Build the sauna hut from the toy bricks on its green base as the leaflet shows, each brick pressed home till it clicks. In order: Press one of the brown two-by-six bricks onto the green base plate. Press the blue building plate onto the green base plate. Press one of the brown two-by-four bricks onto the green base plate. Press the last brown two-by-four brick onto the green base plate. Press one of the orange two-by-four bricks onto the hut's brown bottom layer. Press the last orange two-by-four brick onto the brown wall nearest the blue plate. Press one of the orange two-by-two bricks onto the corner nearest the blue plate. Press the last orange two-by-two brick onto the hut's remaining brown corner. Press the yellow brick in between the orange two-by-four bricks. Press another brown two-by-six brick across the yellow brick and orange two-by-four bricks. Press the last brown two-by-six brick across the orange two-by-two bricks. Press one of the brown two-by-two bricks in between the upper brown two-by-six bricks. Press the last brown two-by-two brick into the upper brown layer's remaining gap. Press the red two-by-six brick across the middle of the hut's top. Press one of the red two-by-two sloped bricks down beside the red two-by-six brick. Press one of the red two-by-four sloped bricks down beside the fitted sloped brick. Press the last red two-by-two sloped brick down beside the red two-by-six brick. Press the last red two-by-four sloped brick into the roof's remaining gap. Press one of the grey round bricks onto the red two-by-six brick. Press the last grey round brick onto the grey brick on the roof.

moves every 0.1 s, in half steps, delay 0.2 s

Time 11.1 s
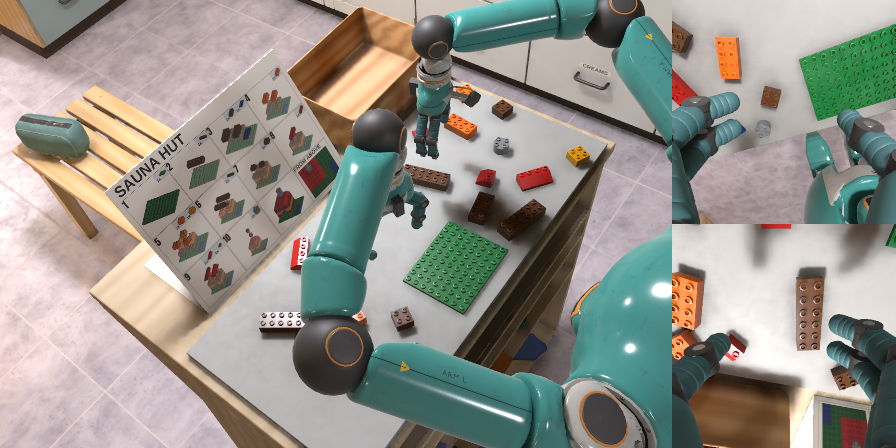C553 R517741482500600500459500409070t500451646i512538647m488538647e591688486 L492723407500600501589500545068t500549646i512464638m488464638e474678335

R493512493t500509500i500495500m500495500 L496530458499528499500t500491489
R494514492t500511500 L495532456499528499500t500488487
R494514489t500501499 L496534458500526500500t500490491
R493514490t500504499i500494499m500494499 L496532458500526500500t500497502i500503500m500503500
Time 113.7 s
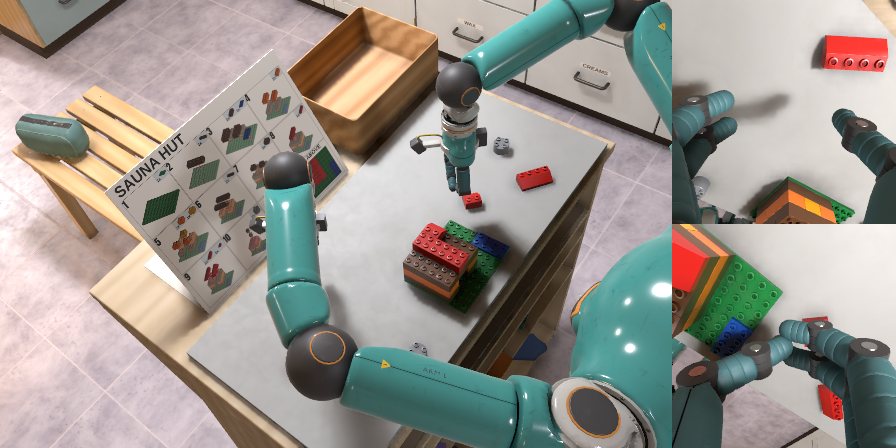C553 R521741447502600493482507598000t500498637i512504641m488505641e588675478 L457746416500600500508500600075t500547646i512454646m488455646e470693343

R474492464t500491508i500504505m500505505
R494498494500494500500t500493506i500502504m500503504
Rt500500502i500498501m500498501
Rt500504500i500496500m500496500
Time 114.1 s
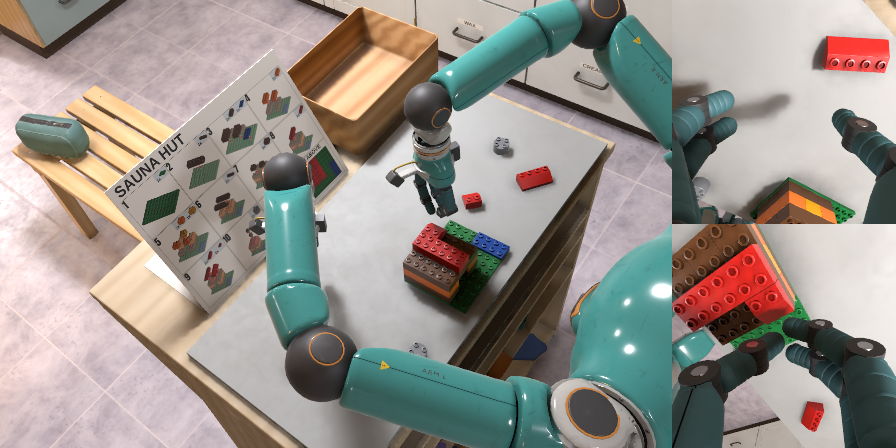C553 R514738437505600493459508591001t500490645i512508647m488509646e577675472 L457746416500600500508500600075t500547646i512454646m488455646e470693343

Rt500505500m500495500
R501498501500498500500t500501500i500501500m500499500
R504492504500488500500t500493501i500509501m500508501
R510490510500474500500t500483500i500519500m500519500
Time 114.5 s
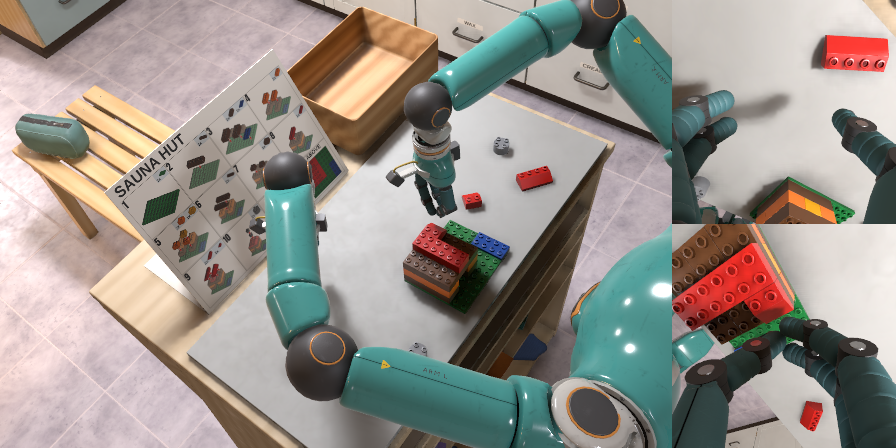C553 R514738437505600493458508590000t500493645i512505647m488505647e578675472 L457746416500600500508500600075t500547646i512454646m488455646e470693343

R518496519501454501500t500478500i500522500m500520500
R525506526501436501500m500517500
R528514529500426500500e520514522
R529520530499424499500e520516522
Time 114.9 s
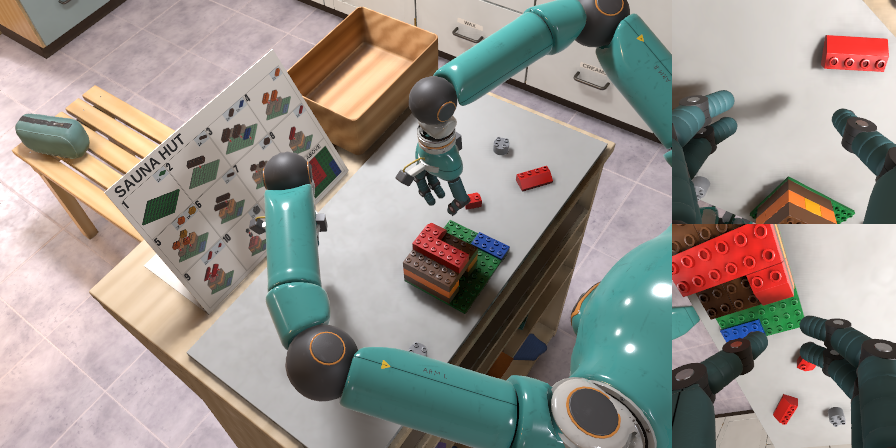C553 R518737441505600496430506571035t500473646i512526647m488525647e581677475 L457746416500600500508500600075t500547646i512454646m488455646e470693343

R530520529500422497500e522520523
R530522529500420497500t500499500e522522523
R529524530498420496500e523520522
R529526530498422496500
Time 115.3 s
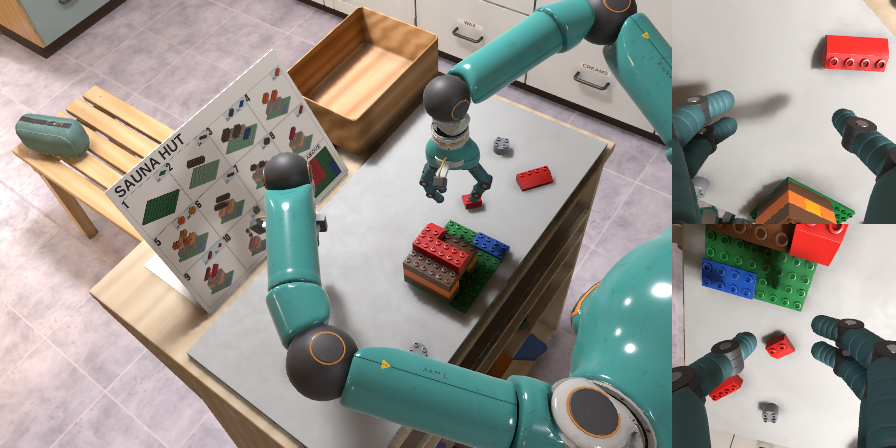C553 R524742447507600500402507520042t500470646i512529647m488530647e586681480 L457746416500600500508500600075t500547646i512454646m488455646e470693343

R530532529500424494500
R528532526500428494500
R520528519498446496500
R515518514498464496500
